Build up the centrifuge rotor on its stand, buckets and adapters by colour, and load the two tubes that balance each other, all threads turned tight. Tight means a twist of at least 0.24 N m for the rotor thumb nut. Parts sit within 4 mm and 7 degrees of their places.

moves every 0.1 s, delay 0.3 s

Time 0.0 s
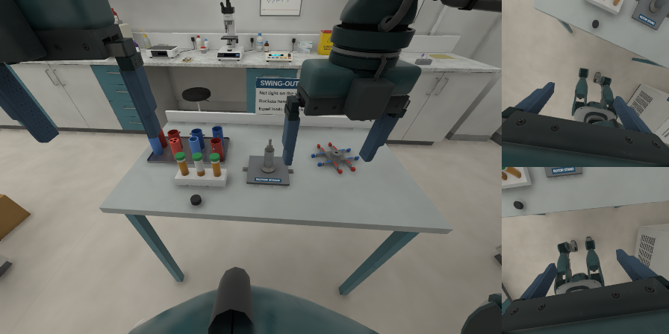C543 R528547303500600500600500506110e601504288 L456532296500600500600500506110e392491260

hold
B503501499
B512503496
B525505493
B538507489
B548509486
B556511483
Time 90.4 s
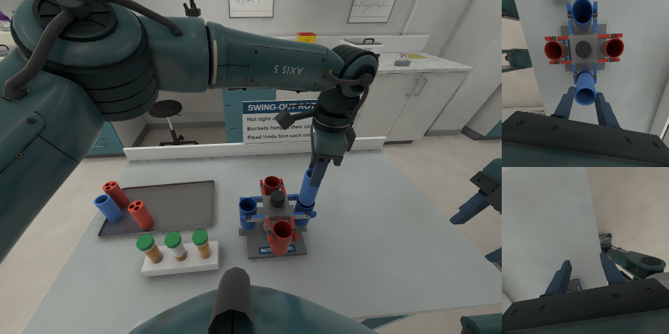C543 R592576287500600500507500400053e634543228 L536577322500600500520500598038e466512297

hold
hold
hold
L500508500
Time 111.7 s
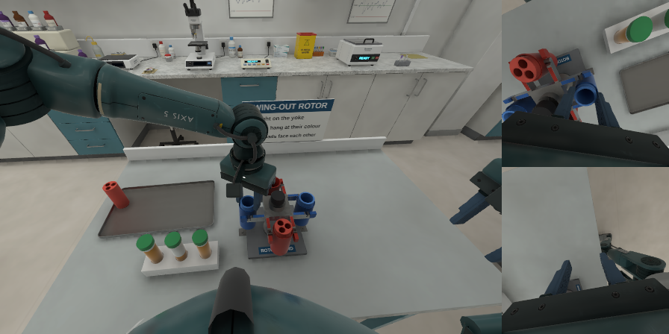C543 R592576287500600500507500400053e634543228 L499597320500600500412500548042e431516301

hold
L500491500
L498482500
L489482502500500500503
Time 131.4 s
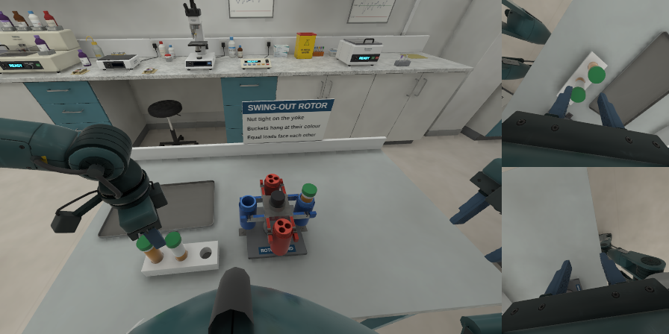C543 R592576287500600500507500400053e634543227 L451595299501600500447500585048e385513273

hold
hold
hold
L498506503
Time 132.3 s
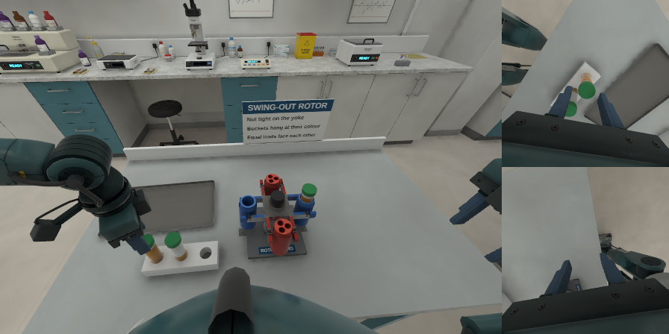C543 R592576287500600500507500400053e634543228 L442598297500600500447500585048e377521266

L500504500
hold
hold
hold
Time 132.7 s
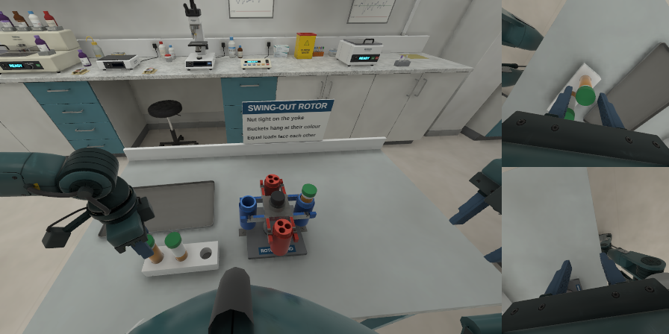C543 R592576287500600500507500400053e634543227 L442604298500600500447500585048e377525267

L500500500500500500480
hold
hold
hold
hold
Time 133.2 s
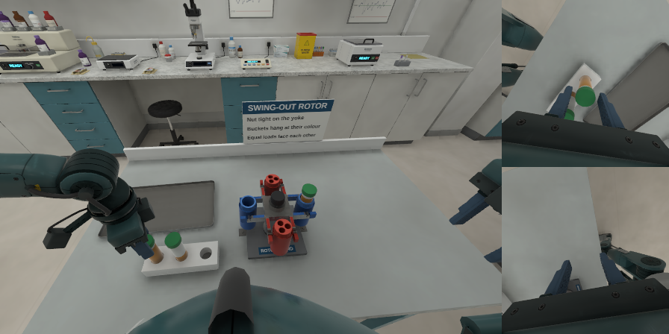C543 R592576287500600500507500400053e634543227 L442605298500600500447500585048e377525267

hold
L500494500500500500494
L500483500
L501469500
L501455500
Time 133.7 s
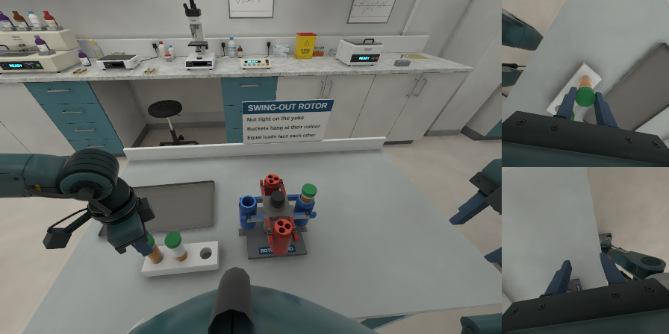C543 R592576287500600500507500400053e634543227 L442605298500600500447500585033e377525267

L501447500
L501444500e501479488
L508449503e508476498
L522455509e518472512
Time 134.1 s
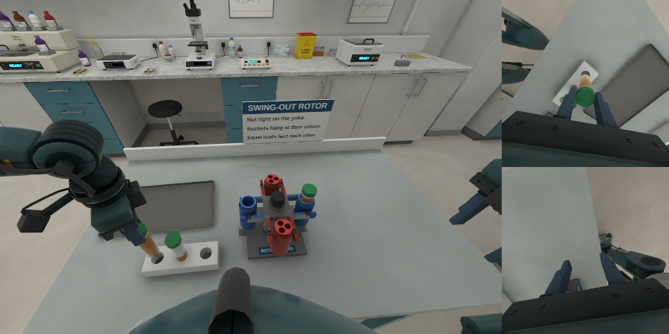C543 R592576287500600500507500400053e634543227 L442593298500600500447500585033e376521264

L538468516e531472529
L552483522e543474540
L560495524e551479544
L562500525e555486542
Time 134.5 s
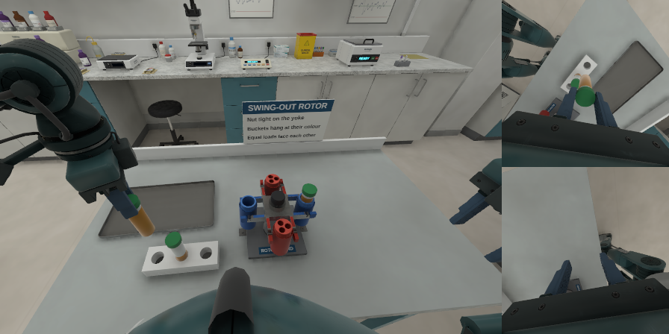C543 R592576287500600500507500400053e634543228 L448570300500600500447500585033e380511264

L562501525e557491538
L563501526e559495533
L559500524
L552501521
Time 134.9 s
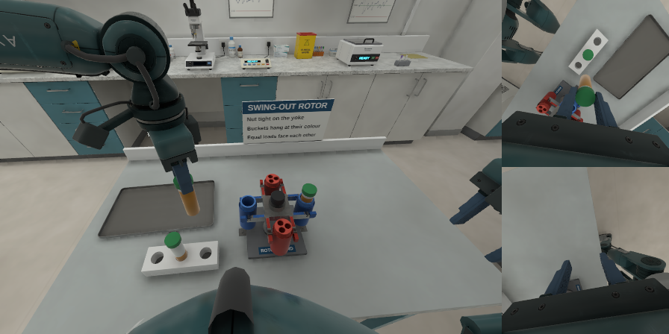C543 R592576287500600500507500400053e634543228 L472567310499600499447500585033e400502281

L537501516
L520501509
L506500504
hold
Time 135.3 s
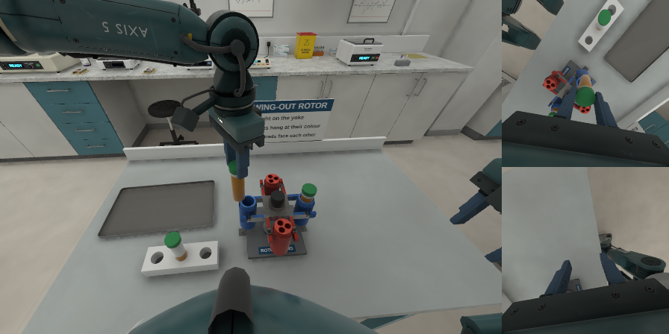C543 R592576287500600500507500400053e634543228 L496567319499600499447500585033e423501292

hold
hold
hold
hold
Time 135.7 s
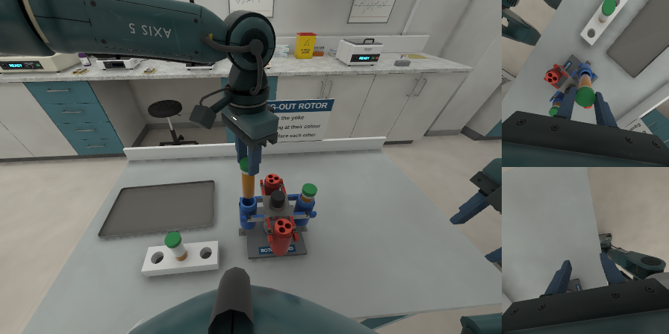C543 R592576287500600500507500400053e634543228 L499567320500600500447500585033e429502294

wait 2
L499510499
L499522499
L499533499
L500538500
L500538499
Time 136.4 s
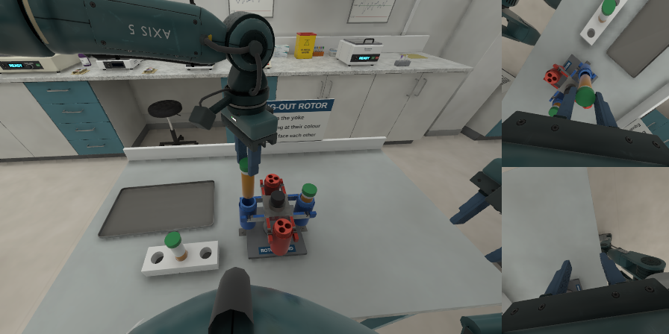C543 R592576287500600500507500400053e634543228 L498568320500600500447500585033e428503295

L500531499e504511506
L500521500e503506503
L500512500
L500506500
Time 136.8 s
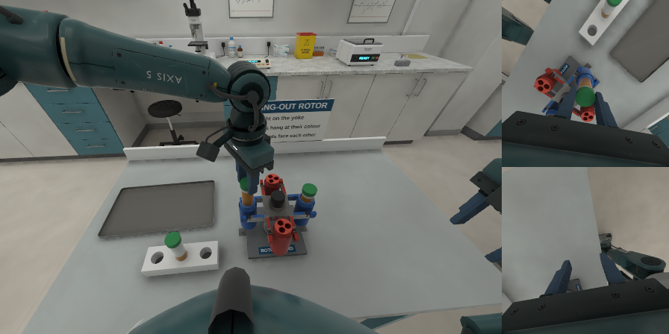C543 R592576287500600500507500400053e634543227 L498583320500600500447500585033e429509298

L500502500500500500511
hold
hold
hold
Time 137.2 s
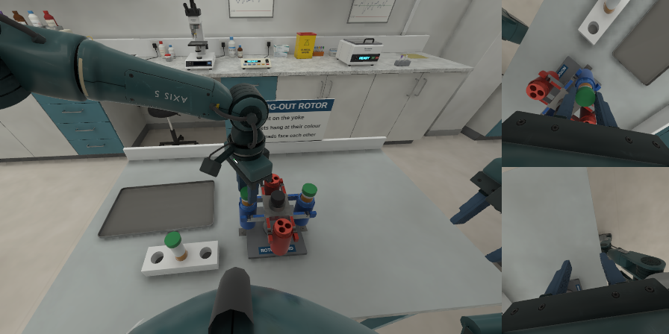C543 R592576287500600500507500400053e634543228 L498589320500600500447500585033e430511299

hold
hold
hold
L500489500
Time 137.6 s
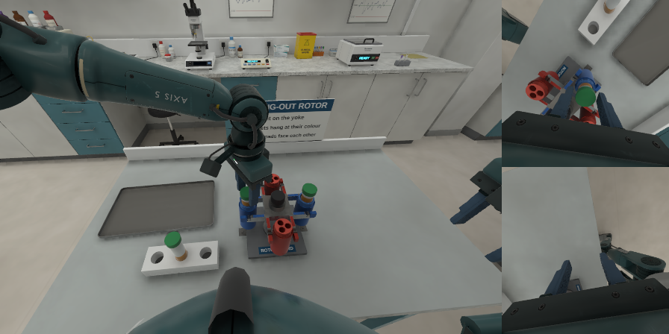C543 R592576287500600500507500400053e634543228 L498590320500600500447500585044e430511299

L497476499
L486461494
L471454486
L455462480
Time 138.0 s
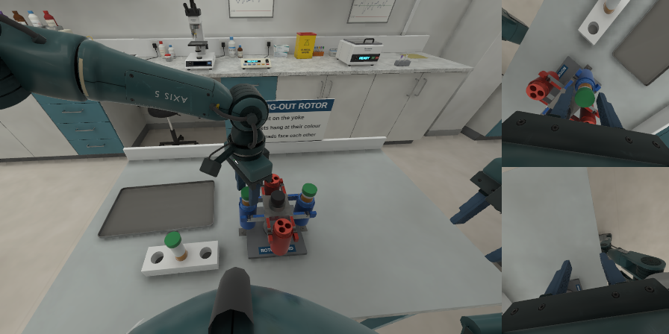C543 R592576287500600500507500400053e634543228 L498589320500600500447500585044e430510299

L445477475
L442490474e444496467
L447497476
L463500483
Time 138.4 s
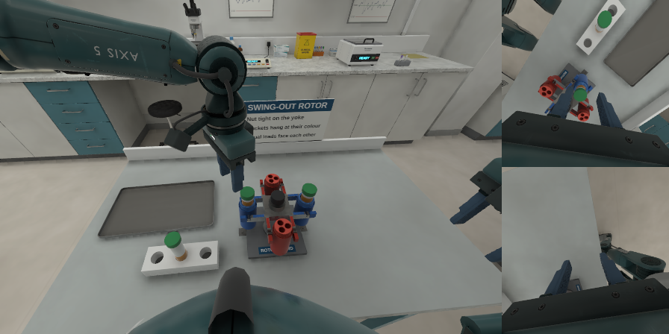C543 R592576287500600500507500400053e634543228 L487572315500600500447500585044e417503291

L479501491
L492501497
hold
hold
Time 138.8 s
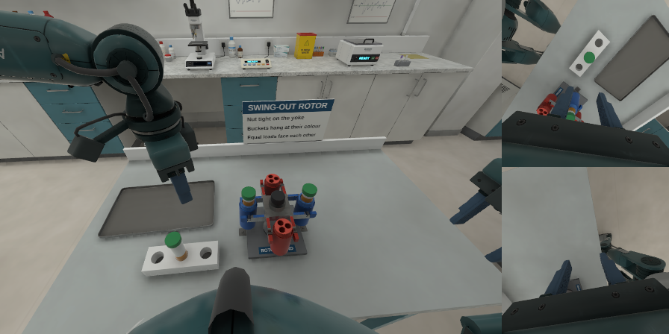C543 R592576287500600500507500400053e634543228 L467569306501600500447500585044e397503279

hold
hold
hold
hold
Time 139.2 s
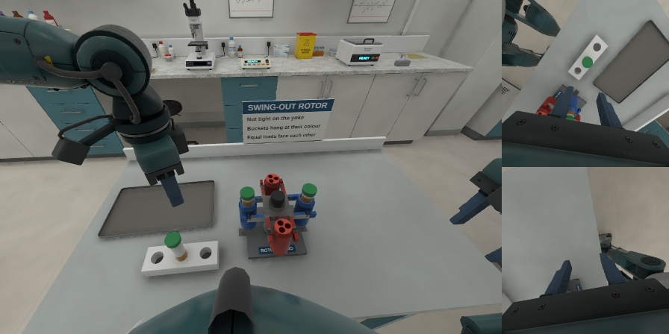C543 R592576287500600500507500400053e634543228 L464569305500600500447500585044e395504277

hold
hold
hold
hold
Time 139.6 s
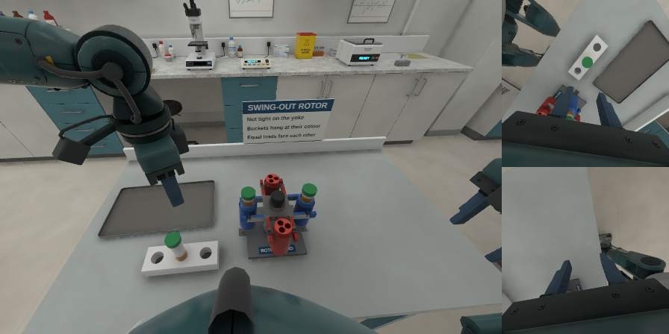C543 R592576287500600500507500400053e634543228 L464569305500600500447500585044e395504277

hold
hold
hold
hold
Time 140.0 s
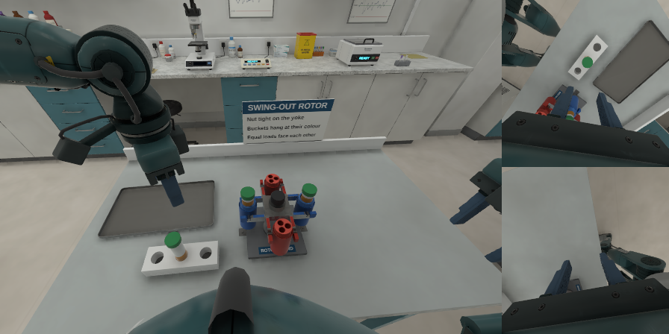C543 R592576287500600500507500400053e634543228 L464569305500600500447500585044e395504278

hold
hold
hold
hold
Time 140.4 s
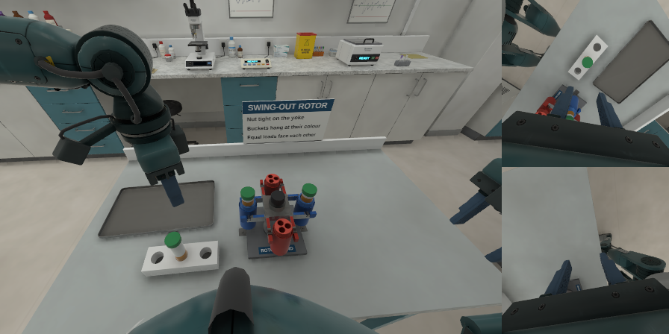C543 R592576287500600500507500400053e634543228 L464569305500600500447500585044e395504278

done
